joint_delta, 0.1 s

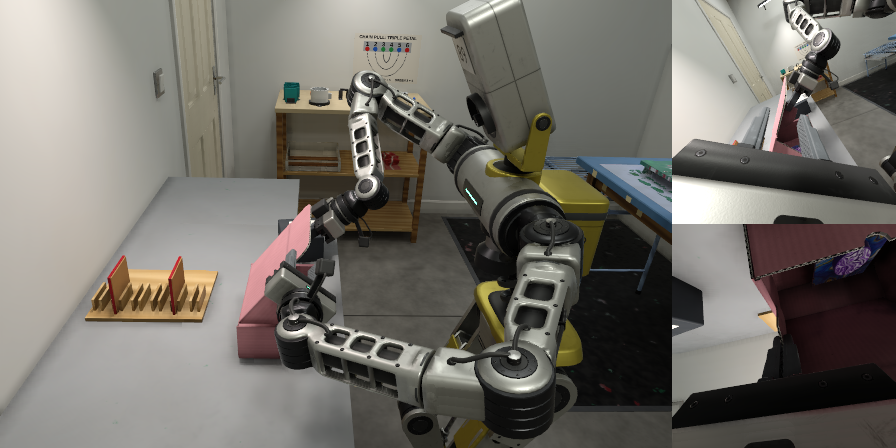R joints 120 27 -129 132 -140 74 122, 461 -109 146, 80 -2 -60, 3 100 1, 2. L joints 77 63 -88 97 -1 57 41, 443 129 230, -1 -100 0, -78 1 -63, 40. Torso joints 418. Base. Camera 438 903 698, -6 -89 -45, -100 5 4

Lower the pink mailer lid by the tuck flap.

R499500500500497500502498 L500479501508500472508500 B500500500
